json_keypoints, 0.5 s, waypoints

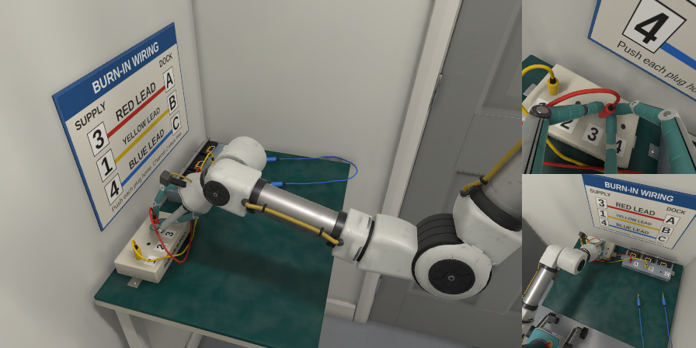R 716 -238 67, 71 -1 -70, -1 -100 0, 8, tips 0 -14 199, 7 5 199, -5 7 198. Base. Camera 319 288 669, 22 -76 -60, -96 -28 0
{"arm": {"points": [631.0, -237.4, 151.7, 716.4, -224.2, 67.3, 716.0, -252.4, 67.2], "thumb": [0.0, -14.2, 198.9], "index": [6.8, 5.5, 198.6], "middle": [-5.2, 6.7, 197.6]}, "base": [0.0, 0.0, 0.000]}

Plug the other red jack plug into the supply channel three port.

{"arm": {"points": [630.7, -236.5, 136.9, 716.4, -208.5, 52.6, 715.6, -266.3, 52.3], "thumb": [0.0, 15.8, 185.9], "index": [-26.4, -15.1, 179.1], "middle": [25.2, -14.3, 179.6]}, "base": [0.3, -0.2, 0.000]}
